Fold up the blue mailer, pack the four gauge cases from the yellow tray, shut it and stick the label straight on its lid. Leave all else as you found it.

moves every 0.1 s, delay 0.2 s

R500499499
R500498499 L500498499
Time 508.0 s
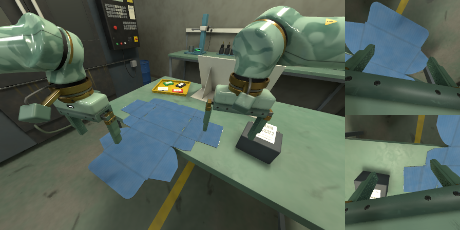C537 R535562309500600500404500528110e593510265 L444565308500600500404500528110e377516284 E516537

R500495499e499496499 L500495499e500497499
R500491499e498491497 L500491499e500494499
R499487499e497487496 L500488498e500490499
R499484499501500500500e497484495 L500485498e500485498
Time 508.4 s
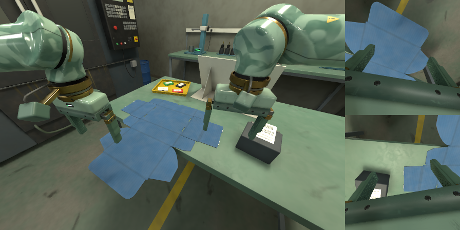C537 R535561309500600500404500528110e593510265 L445565308500600500404500528110e377516284 E516537

R500482498e496481494 L499481499501500500500e500481497
R500479498e495478494 L500478499e500479496
R500476499e494477493 L500476499e501477496
R500474500e494476493 L500474499e501477496
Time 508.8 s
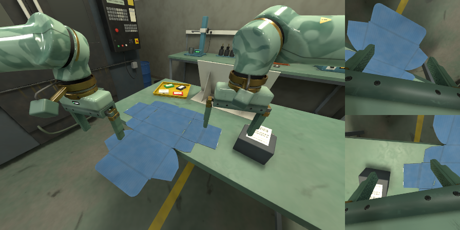C537 R536562312500600501404500528110e592510267 L446565312500600501404500529110e378518287 E516537

R500476500e495477494 L500476499e501477496
R500477499e495478494 L500477500e501477496
R500479499e495479495 L500479500e501479496
R500481499e496481495 L500481499e501481497
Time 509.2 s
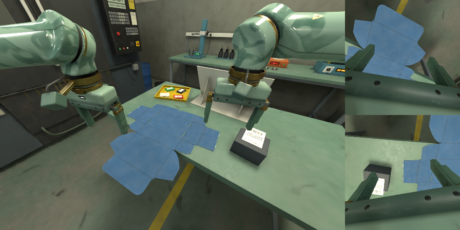C537 R537560317500600501404499528110e591510268 L447564316500600501404500529110e380517290 E516537

R500482500e496482496 L500481500e500481497
R500480500e496481496 L500480499e501480497
R500480499e496480496 L500480499e501479497
R501479499e496479495 L500480499e501478497
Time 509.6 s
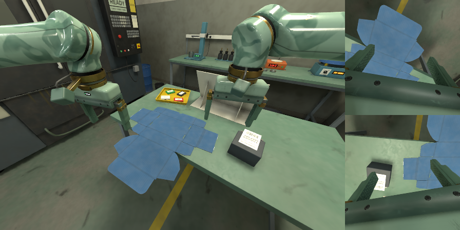C537 R538560321500600501404500528110e590508270 L448564320500600501404500529110e382515292 E516537

R501480500e495479496 L500480500e501479497
R500481500e495480497 L500480500e501480497
R499481499e496481497 L500481500e501480497
R500480499e496481497 L500481500e501480497
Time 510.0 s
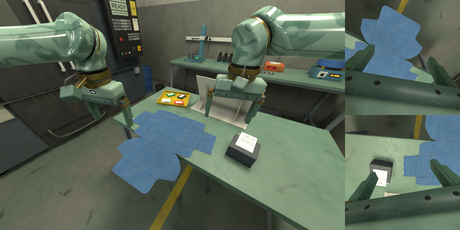C537 R539560324500600501404500528110e589508271 L449564323500600501404500528110e383515294 E516537

R500482499e496482497 L500482499e501482498
R500483500e496483498 L500482499e500483498
R500482500e496482498 L500481500e500481498
R500481500e497481497 L500481500e501480498
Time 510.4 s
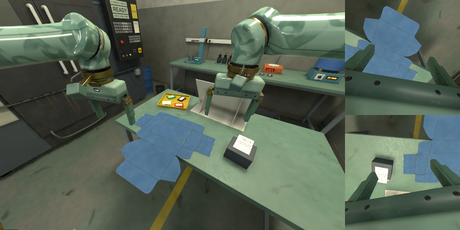C537 R540560327500600501404499528110e588508272 L450564326500600501404499528110e385515296 E516537

R500480499e497481497 L500481499e501480498
R500481499e497481498 L500481499e501481498
R500480500e496480498 L500480500e501480498
R500481500e496481498 L500480500e501480499
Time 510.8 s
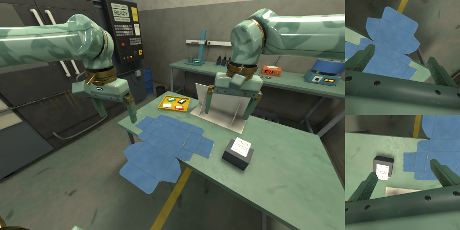C537 R541561329500600501404499528110e588509273 L450564328500600501404499528110e386515297 E516537

R500480500e497480498 L501480500e501480499
R501479500e497480498 L501480500e501480499
R501479500e497480498 L500479500e501479498
R500481499e497481499 L500480499e500481498
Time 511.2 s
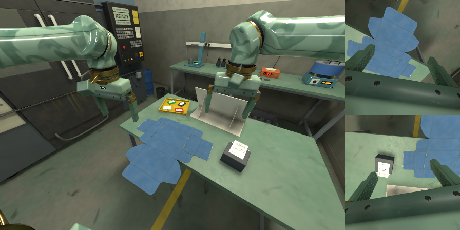C537 R541561331500600501404499528110e587509274 L451565330500600501404499528110e387515299 E516537

R500481499e497481499 L500481499e500481499
R500481500e497481499 L500481500e500481499
R500481500e497481499 L500480500e501481499
R500481500e497482499 L500481500499500500500e501481499
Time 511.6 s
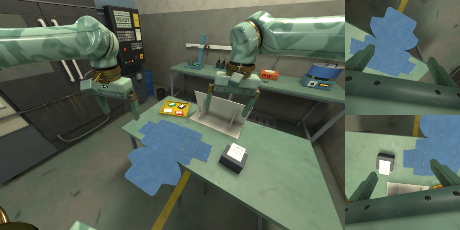C537 R542561333500600501404499528110e586509275 L452565332500600501404499528110e388515300 E516537

R500483499499500500500e498483500 L500483499e500483500
R500482499e498481500 L500482500e500482500
R500482500e498480499 L500482500e500481499
R500484500e499482499 L500484499e500483500
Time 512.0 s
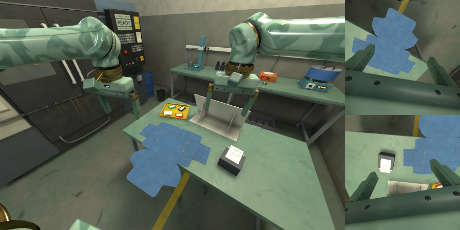C537 R542562334500600500404500528110e585509276 L452565334500600500404500528110e388515301 E516537

R500488499e500486500 L500488499e499486500
R500491500e500491500 L500491500e499491500
R501495500e500495500 L500495500
hold
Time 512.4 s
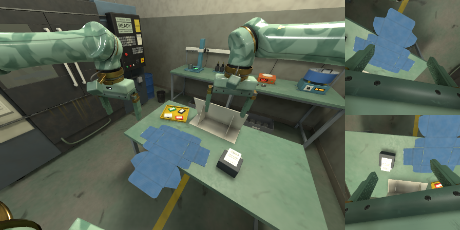C537 R543564335500600500404500528110e585511277 L452567334500600500404500528110e389517302 E516537

hold
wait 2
R499499499
R498499499500500501500
R495500499500500503500
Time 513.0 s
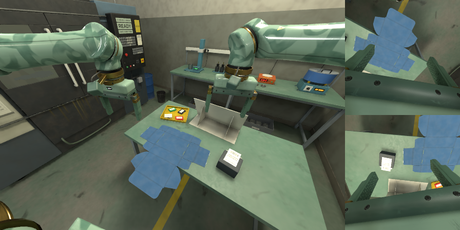C537 R543564335500600500404500528110e585510277 L452567334500600500404500528110e389516302 E516537

R491500499500501505500e502501499
R487501498500501508500e502500499
R483501497500501510500e503501499
R479500496500502512500e505503499
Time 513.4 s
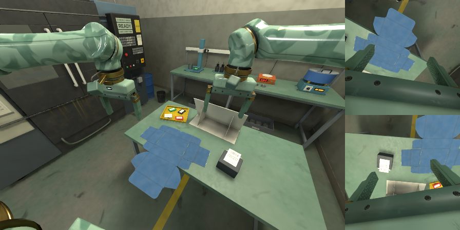C537 R540564335494600500405494529110e586511277 L452567334500600500404500528110e389516302 E516537

R475498496499504515500e506504499
R471495496499505518500e506502498
R468493496498506520500e507504498
R465489496497508523500e508505498
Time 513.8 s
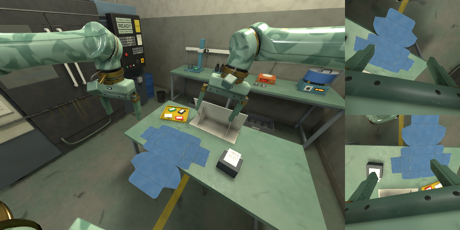C537 R531564334477597500408479532110e588511277 L452567334500600500404500528110e389516302 E516537

R464484497496510525500e510507498
R464478497494512527500e510505497
R465472499492515529500e510505497
R468467502490517530500e511507497
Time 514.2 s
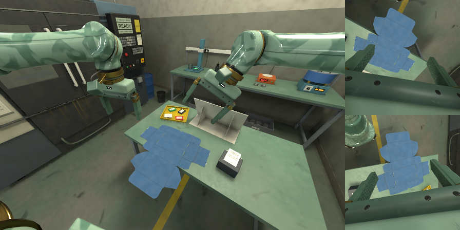C537 R514558333443582501428449546110e592514275 L452567334500600500404500528110e389516302 E516537

R472463506488519531500e512509497
R479459511485522531500e512509496
R486458516481524532500e512509496
R495459521478525533500e512508495
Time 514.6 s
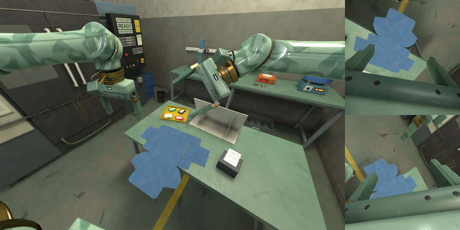C537 R502546334417555508464435567110e595516274 L452567334500600500404500528110e389516302 E516537

R505463526475527532500e512509495
R514471529473528531500e513510494
R522480531470528530500
R530491532467528528500
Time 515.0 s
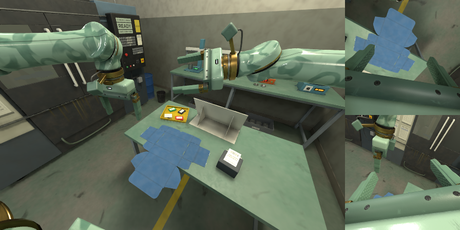C537 R501527345407514535528463589110e601519272 L452567334500600500404500528110e389516302 E516537

R535504529465528526500
R538517525464528524500e512509493
R540529518462528522500e511510494
R539540509461527520500e511510493
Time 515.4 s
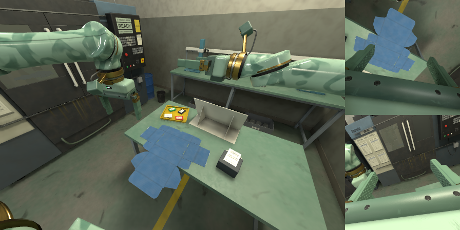C537 R514525358426505568566527570110e606523269 L452567334500600500404500528110e389516302 E516537

R539548500460526518500e511511493
R537553491459526516500e509509494
R536557482458526515500e508508494
R535557475459527513500e507509495
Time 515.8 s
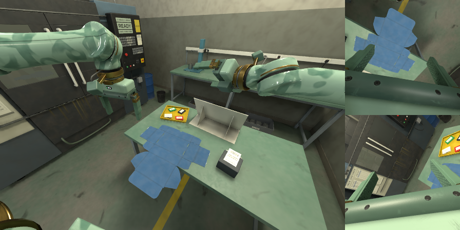C537 R529541361449528582569570519110e610527267 L452567334500600500404500528110e389516302 E516537

R533553470461527510500e506509496
R531547466463527508500e505510497
R529540465467526506500e504511498
R528534466470525504500e504511498
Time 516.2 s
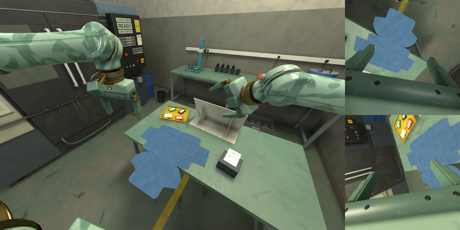C537 R546568349473571565542570442110e614533264 L452567334500600500404500528110e389516302 E516537

R526528467473524502500e503508498
R524523469476522501500e502509499
R522518470479520499500e502510499
R519513473482518498500e502509499
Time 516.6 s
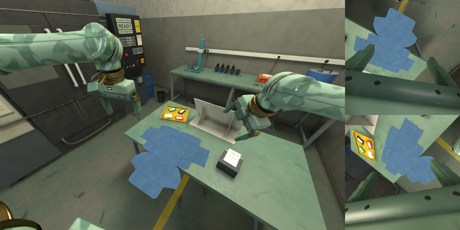C537 R558582334486592536509538408110e616537262 L452567334500600500404500528110e389516302 E516537

R516511476485515497500e501508500
R515509480487513497500e501504500
R513506483489511497500e501504499
R510504486491509497500e502505498
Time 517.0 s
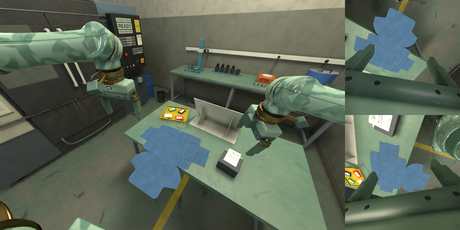C537 R565588324494598516488515402110e617540261 L452567334500600500404500528110e389516302 E516537

R508503489493507498500e501503499
R506502491495505498500e501503499
R504501494497503499500
hold
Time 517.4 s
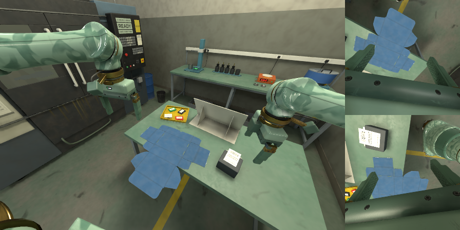C537 R570590317499600502473502404110e617543261 L452567334500600500404500528110e389516302 E516537

hold
R500500499
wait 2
R500499500500500500495 L505504501500508500495
R500499500500500500491 L510509503500516500491
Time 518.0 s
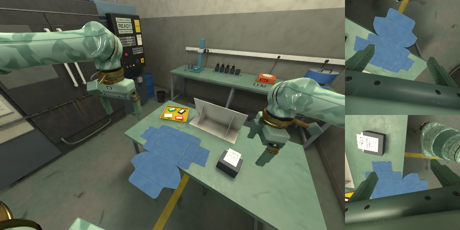C537 R571591316500600500472500404110e617543261 L452567334500600500404500528110e389516302 E516537

L512510503500518500500
R500500500500500500495 L511509503500519500486
L511509503500519499500
R500500499500500500496 L511510502500518499496
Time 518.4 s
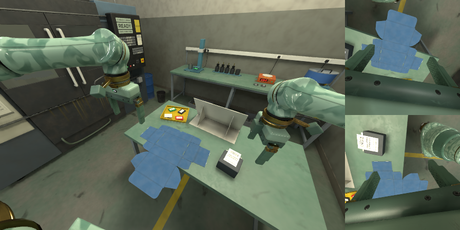C537 R571590316500600500472500404096e617542261 L456570336499600500413500549102e391518305 E516537

L511510502501518500500
R500499499500500500495 L511509503501519500495
L512509503500519500500
R500500500500500500496 L511509503500518500496
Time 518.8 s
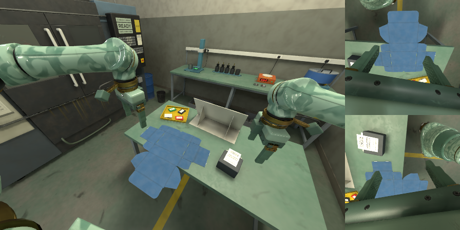C537 R571590316500600500472500404087e618543261 L461575337500600500430500572087e395521309 E516537

R500500500 L511509503500518499500
R500500500500500500495 L511509503500518499495
L511509503500518500500
R500499499500500500496 L511509502500518500496
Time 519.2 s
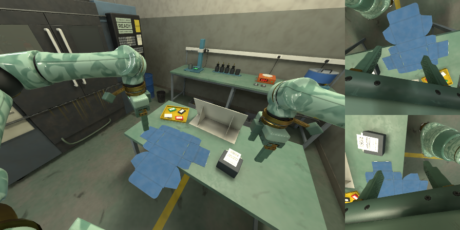C537 R571590316500600500472500404078e617543261 L467579339500600500457500590078e400525314 E516537

L511510502501518499500
R500499499500500499495 L511509503501519499495
L511509503500519500500
R499500500500500500496 L511509503500518500496
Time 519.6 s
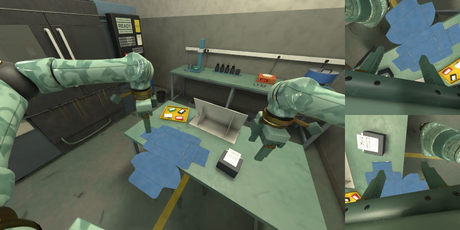C537 R571590316500600500472500404069e617542261 L472584340500600500484500599069e404529317 E516537

L511510503500518500500
R500500499500500500495 L511509503500518500495
L511509502501518499500
L510508502501517499500
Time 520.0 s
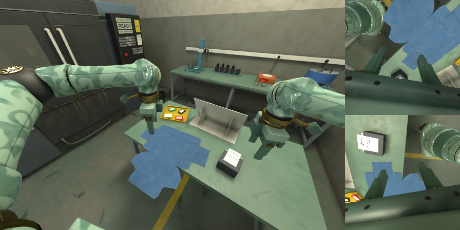C537 R571590316500600500472500404060e617542261 L476587342500600499509501600060e407532319 E516537

L506505501500511500500
hold
hold
hold
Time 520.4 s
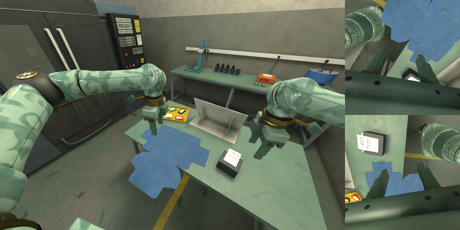C537 R571590316500600500472500404060e617542261 L480590342500600499529501596060e411536322 E516537

hold
hold
L500499499
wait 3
E493500
E472501
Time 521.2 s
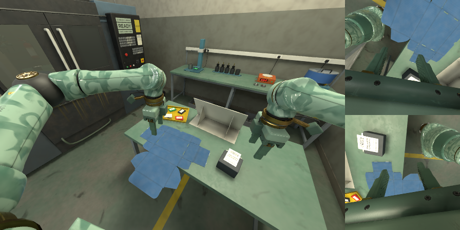C537 R571590316500600500472500404060e617542261 L480590342500600500528500596060e411536322 E516537

E442503
E409504
E381505
E362506
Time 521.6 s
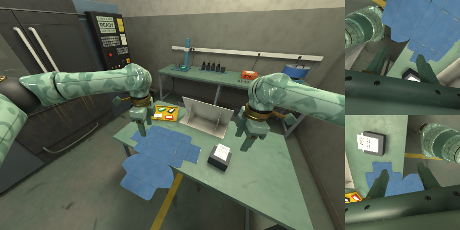C537 R552590329500600500492500400060e608542285 L457590337500600500508500600060e394535302 E504538

E354506
E358506
E374506
E400505
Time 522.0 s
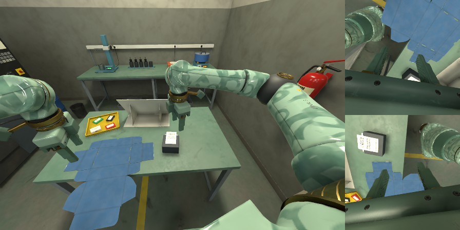C539 R484590344500600500551500414060e556542340 L403589295500600500449500586060e371535231 E469539

E434503
hold
hold
hold
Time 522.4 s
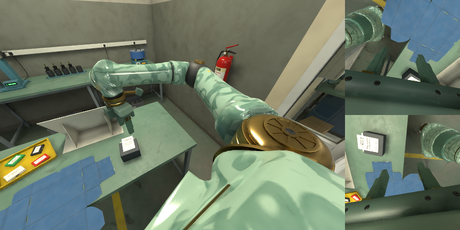C540 R447589333500600500577500436060e516541354 L386589260500600500423500564060e378535189 E450540

hold
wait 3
E506500
E522499
E546498
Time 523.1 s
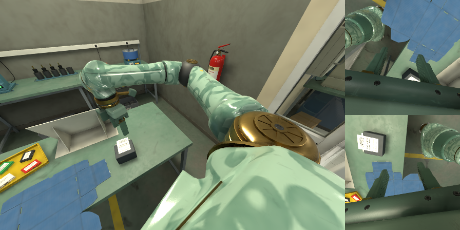C540 R444589332500600500578500438060e513541354 L385589257500600500422500562060e379535186 E448540

E573498
E599497
E623496
E643495
